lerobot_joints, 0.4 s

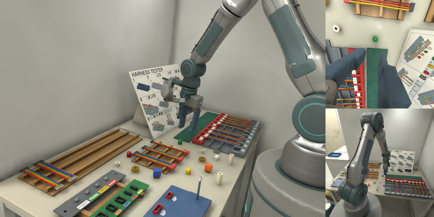R joints 24 29 118 -3 27 83, 483 -204 67, 8 -6 -99, 96 -25 9, 37. Torso joints 129. Base. Camera 165 756 466, 38 -87 -31, -90 -42 8
{"j1.pos": 23.7, "j2.pos": 29.4, "j3.pos": 117.8, "j4.pos": -2.6, "j5.pos": 27.1, "j6.pos": 83.4, "grip.pos": 41, "t1.pos": 128.7, "forward.pos": 0.0, "left.pos": 0.0, "turn_left.pos": 0.0}

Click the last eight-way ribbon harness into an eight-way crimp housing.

{"j1.pos": 11.1, "j2.pos": 30.7, "j3.pos": 115.2, "j4.pos": 1.1, "j5.pos": 29.0, "j6.pos": 70.2, "grip.pos": 41, "t1.pos": 128.7, "forward.pos": 0.0, "left.pos": 0.0, "turn_left.pos": 0.0}
